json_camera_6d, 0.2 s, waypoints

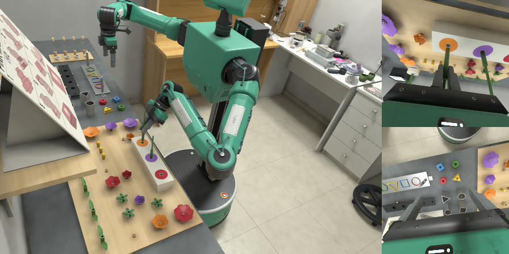R -397 -331 1383, -15 78 61, 48 60 -64, 110. L -204 9 1214, -61 75 24, 49 59 -64, 11. Base. Camera 922, 15 -77 -62
{"right": {"position": [-0.397, -0.331, 1.383], "rotation": [0.863, -0.200, 0.463, 0.482, 0.599, -0.640], "gripper": 0.110}, "left": {"position": [-0.204, 0.009, 1.214], "rotation": [0.623, 0.276, 0.732, 0.488, 0.595, -0.639], "gripper": 0.011}, "base": [0.000, 0.000, 0.000]}

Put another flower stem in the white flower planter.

{"right": {"position": [-0.398, -0.331, 1.383], "rotation": [0.864, -0.199, 0.463, 0.481, 0.599, -0.639], "gripper": 0.110}, "left": {"position": [-0.204, 0.010, 1.215], "rotation": [0.622, 0.277, 0.733, 0.487, 0.596, -0.638], "gripper": 0.009}, "base": [0.000, 0.000, 0.000]}
